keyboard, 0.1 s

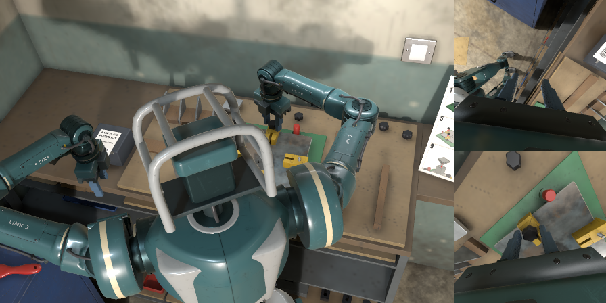R 37 1176 1117, 0 100 0, 71 0 -70, 38. L -435 1058 825, 0 100 0, 5 0 100, 48. Base. Camera 1280, -7 76 65, 100 9 0

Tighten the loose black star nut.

R> q12
